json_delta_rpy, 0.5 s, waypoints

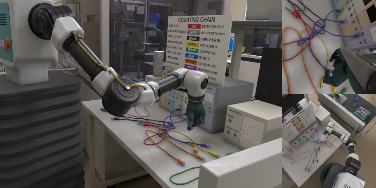R 410 -492 858, -29 -17 -94, 85 40 -34, 16, tips 17 25 106, 17 69 108, 6 43 74, -10 40 66, -21 39 59. Base. Camera -395 -961 1266, 70 66 -27, 69 -72 3

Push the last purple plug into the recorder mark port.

{"arm": {"position": {"x": 0.2, "y": 2.2, "z": -0.8}, "rotation": {"roll": -5.3, "pitch": 2.0, "yaw": -33.0}, "thumb": {"thumb_x": 0.1, "thumb_y": -0.4, "thumb_z": 0.3}, "index": {"index_x": -0.4, "index_y": -0.3, "index_z": -0.3}, "middle": {"middle_x": 0.0, "middle_y": 0.1, "middle_z": -0.4}, "ring": {"ring_x": -0.1, "ring_y": -0.1, "ring_z": -0.2}, "little": {"little_x": 0.1, "little_y": 0.4, "little_z": 0.2}}, "base": {"forward": -0.1, "left": 0.2, "turn_left": 0.0}}
